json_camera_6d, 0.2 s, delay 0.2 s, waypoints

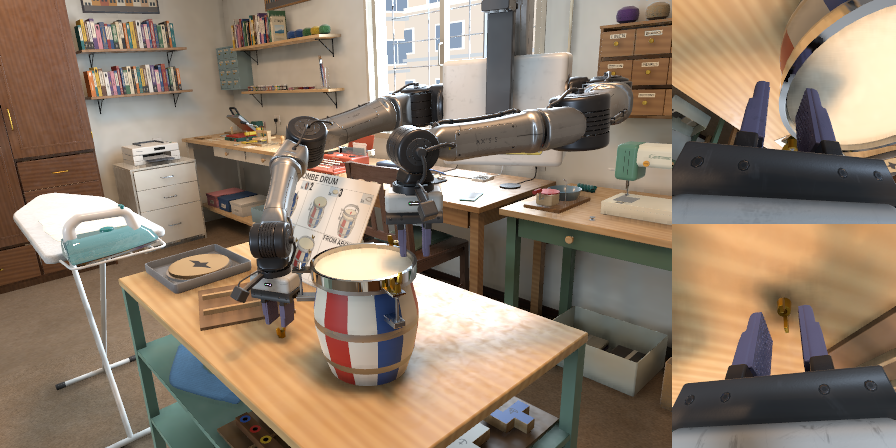R -120 198 1068, 7 95 29, -90 -7 44, 28. L 138 40 883, 7 95 30, -99 3 12, 28. Base. Camera 536, -7 -96 -29
{"right": {"position": [-0.120, 0.198, 1.068], "rotation": [-0.437, 0.290, -0.851, -0.897, -0.068, 0.437], "gripper": 0.028}, "left": {"position": [0.138, 0.040, 0.883], "rotation": [-0.108, 0.302, -0.947, -0.992, 0.032, 0.123], "gripper": 0.028}, "base": [0.000, 0.000, 0.000]}

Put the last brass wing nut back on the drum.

{"right": {"position": [-0.117, 0.215, 1.074], "rotation": [-0.430, 0.290, -0.855, -0.900, -0.066, 0.431], "gripper": 0.001}, "left": {"position": [0.140, 0.058, 0.888], "rotation": [-0.121, 0.303, -0.945, -0.990, 0.029, 0.135], "gripper": 0.002}, "base": [0.000, 0.000, 0.000]}
